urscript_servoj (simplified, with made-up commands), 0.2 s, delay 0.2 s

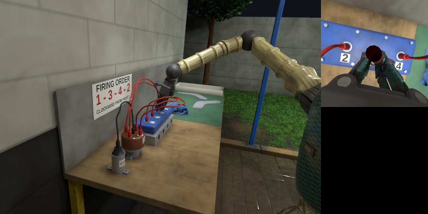R joints 143 54 21 102 -79 -52 46, 766 -505 151, 29 -8 -95, -26 -97 1, 15. Torso joints 587. Camera 597 643 520, 14 -94 -31, -99 -16 5
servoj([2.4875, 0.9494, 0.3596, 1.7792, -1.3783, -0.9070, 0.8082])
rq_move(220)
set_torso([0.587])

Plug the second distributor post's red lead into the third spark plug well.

servoj([2.4345, 0.9502, 0.3736, 1.7629, -1.3630, -0.9046, 0.7933])
rq_move(255)
set_torso([0.585])
